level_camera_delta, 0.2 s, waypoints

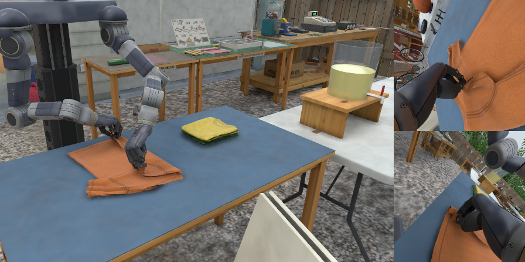R -332 609 1291, 23 95 21, 70 -31 65, 0, tips 14 48 120, 17 58 125, 1 52 122, -10 43 56, -22 42 51. L -170 593 1027, 32 93 -17, 75 -14 65, 0, tips 19 -54 119, 28 -59 126, 5 -42 118, -10 -43 56, -22 -41 51. Base. Camera 639, 1 41 91, 100 -3 0

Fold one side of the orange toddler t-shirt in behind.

R498503501500500501500t507528483i503479491m503489494r500500499l501499501 L506510508500500500501t502476483i491523489m500504497r500500500l501501501 B500500500
